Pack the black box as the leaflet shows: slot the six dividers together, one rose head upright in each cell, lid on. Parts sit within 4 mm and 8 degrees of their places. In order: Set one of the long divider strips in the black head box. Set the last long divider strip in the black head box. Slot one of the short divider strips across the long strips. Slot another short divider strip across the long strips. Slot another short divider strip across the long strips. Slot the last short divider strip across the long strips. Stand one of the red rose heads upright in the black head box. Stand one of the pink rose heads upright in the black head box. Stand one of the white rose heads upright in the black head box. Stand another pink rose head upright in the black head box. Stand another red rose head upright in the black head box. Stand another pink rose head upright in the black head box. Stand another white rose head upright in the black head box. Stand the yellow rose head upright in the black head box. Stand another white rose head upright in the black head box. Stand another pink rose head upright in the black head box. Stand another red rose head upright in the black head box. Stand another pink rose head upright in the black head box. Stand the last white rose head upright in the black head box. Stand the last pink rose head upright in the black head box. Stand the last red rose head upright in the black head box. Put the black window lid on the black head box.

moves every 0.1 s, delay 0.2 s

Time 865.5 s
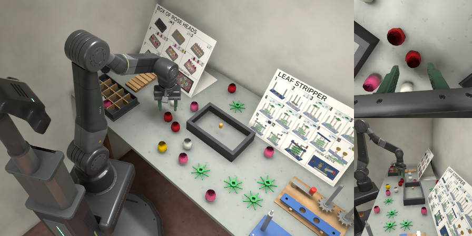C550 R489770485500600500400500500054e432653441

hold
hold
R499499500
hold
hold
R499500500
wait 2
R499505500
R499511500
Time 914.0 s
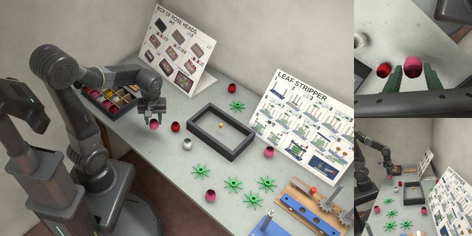C550 R472764463500600499400500500041e414650419

R458501543
R458501543
R459500543
R462501540
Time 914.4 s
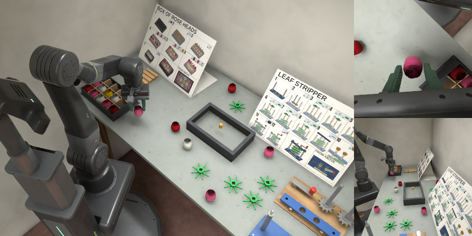C550 R455764482500600499400500500041e415650420

R466502536
R475504526
R484506516
R493505508
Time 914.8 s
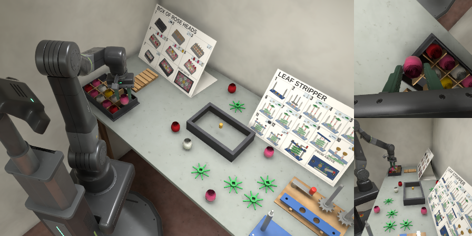C550 R439764499500600500400500500041e415650429

hold
hold
hold
hold
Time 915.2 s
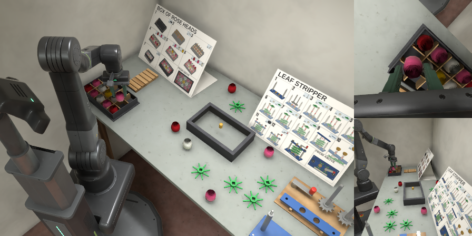C550 R435766504500600500400500500041e415651434

hold
hold
R501499499
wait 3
R500505500
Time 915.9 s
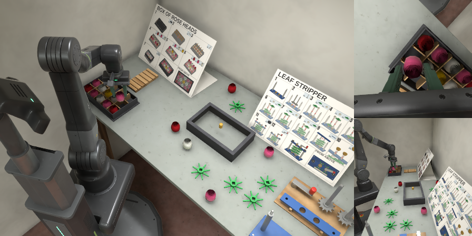C550 R435766503500600500400500500041e415651433

R500511500
R500516499
R500518499
R500518500
R500516500
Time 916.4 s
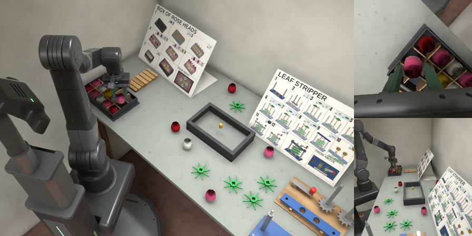C550 R435770503500600500400500500041e415651437

R500512500
R500509499500500499513
hold
hold
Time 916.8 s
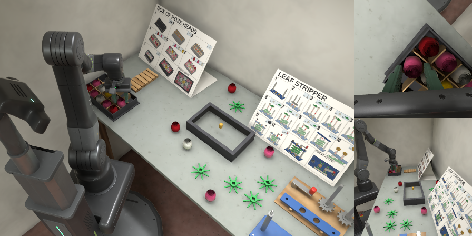C550 R435777503500600500400500500041e415652442

hold
R500500500
hold
R500499500
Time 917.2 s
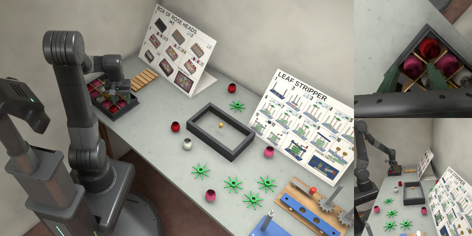C550 R435779503500600500400500500054e415652443

R500492499
R501485499
R507476496501502500500
R515472492501504500500
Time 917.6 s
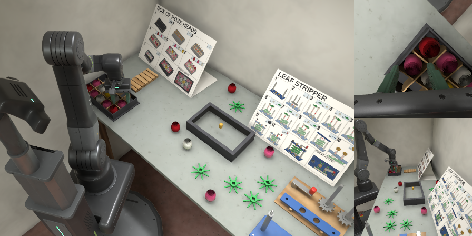C550 R435776503501600500400501500054e415652442

R530479484502505500500
R543489478502506500500
R551496474502506500500
R554499472501505500500
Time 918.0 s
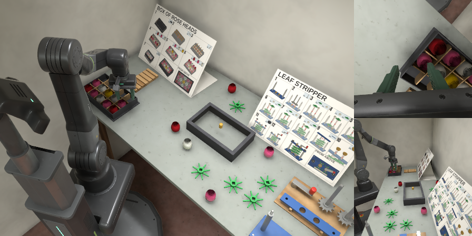C550 R444767498500600502400500506054e416650432

R555500472501505499500
R556500472501506499500
R556500471502506499500
R555501472502506499500
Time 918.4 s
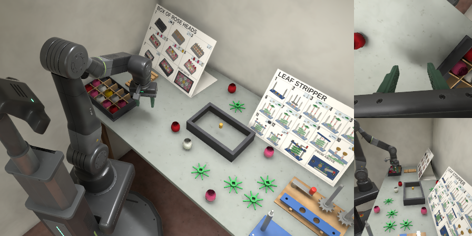C550 R465766488500600505401499513054e419650429

R551502474501505498500
R546504476500504498500
R533509483500504499500
R519512491501504499500
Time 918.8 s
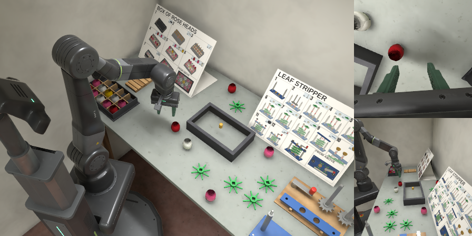C550 R490767474501600508402499522054e426651431

R507509496
hold
hold
hold
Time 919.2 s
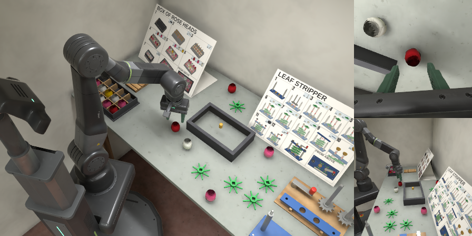C550 R497771470502600509403500526054e433652434

hold
hold
hold
R499499501
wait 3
R499505499
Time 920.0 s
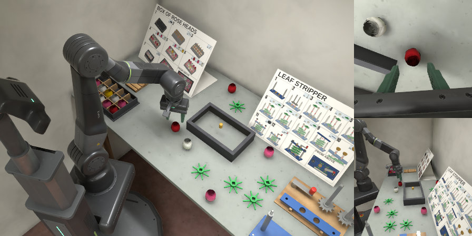C550 R497770471502600509403500526054e433652434

R499512499
R500516500
R500516500
R499515500
R499513500
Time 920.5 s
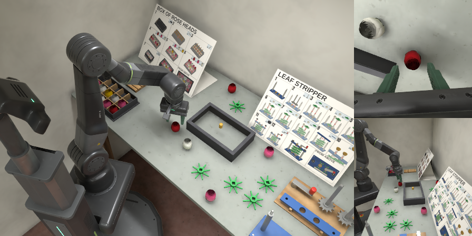C550 R497774470502600509403500526054e435653436

R499509500
R500505500500500500482
hold
hold
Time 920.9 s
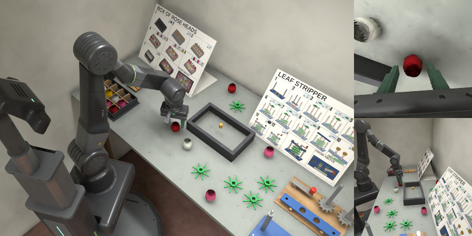C550 R497781471502600509403500526054e439654439

hold
hold
hold
R499499500500500500495
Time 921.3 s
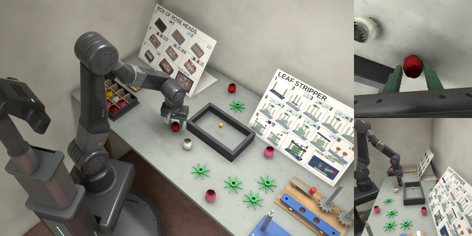C550 R497781470502600508403500526041e439655439

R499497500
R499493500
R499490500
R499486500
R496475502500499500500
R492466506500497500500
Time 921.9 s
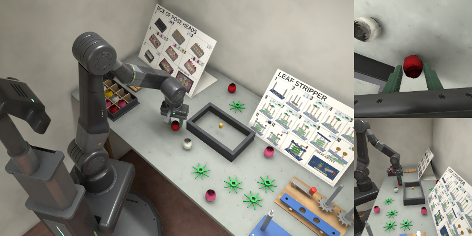C550 R497779471502600508403500526041e437654438

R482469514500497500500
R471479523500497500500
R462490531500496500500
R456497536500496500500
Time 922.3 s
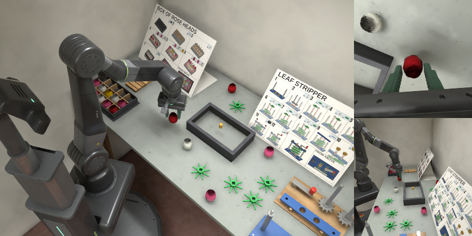C550 R494767474502600509403500523042e429651432

R454500538500497501500
R453500539501497501500
R453501539501496501500
R454500539501496501500
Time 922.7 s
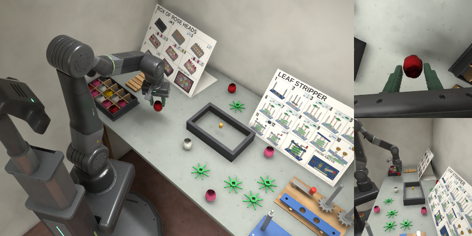C550 R476764489502600508402501518041e422651432

R454500539501497501500
R454500538501497500500
R454501538501496500500
R454500539501496501500
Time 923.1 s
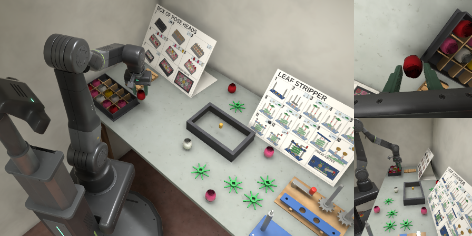C550 R456764506502600508401500513041e419651436

R454500539500497501500
R454501538500497501500
R454501538500496501500
R454500538501496501500
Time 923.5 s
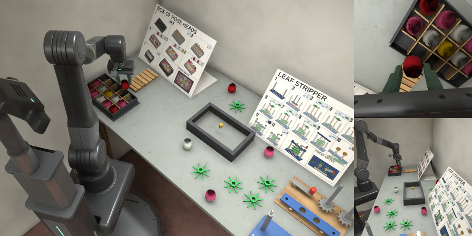C550 R437764523502600508400501508041e416653445

R457501536501497501500
R462502532
R473504524500498500500
R483506514500498500500
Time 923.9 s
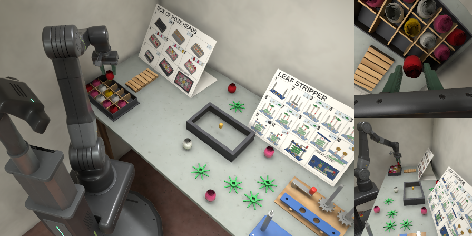C550 R417764539501600508400500503041e410656456

R493504506
R498500501501499501500
hold
hold
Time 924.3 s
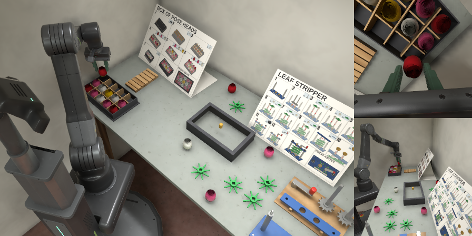C550 R409766547501600508400500501041e406659463

hold
hold
hold
R501499498
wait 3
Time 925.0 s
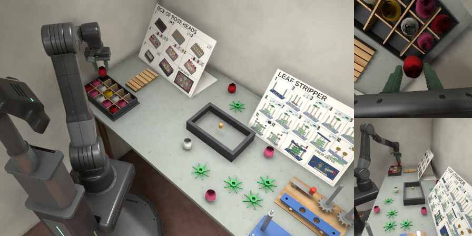C550 R409766547500600509400500500041e406659463

R501504499
R501510499
R500515500
R500517500
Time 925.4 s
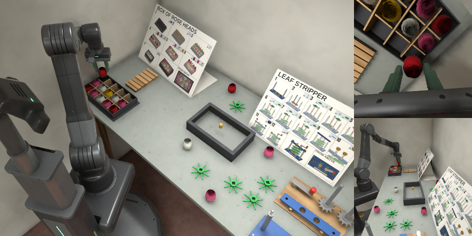C550 R409768546500600509400500500041e406659463

R500517499
R500516498
R500512499
R500508500500500500514
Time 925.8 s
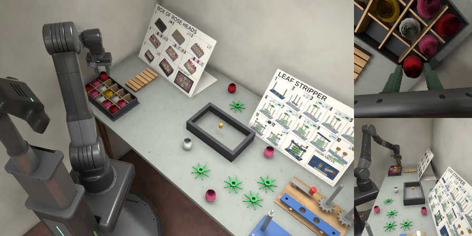C550 R409775547500600509400500500041e406661467

R501504499
hold
hold
R500499499
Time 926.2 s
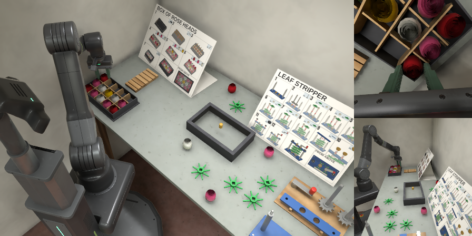C550 R409779547500600509400500500041e405663469

hold
R500498499
R500492499
R501485498
R505476493
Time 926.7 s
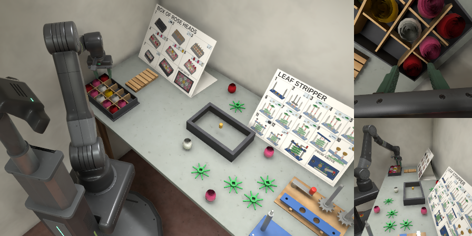C550 R409778547500600508400500500055e405662469

R512471485
R522478471499500500500
R532489459
R537496452
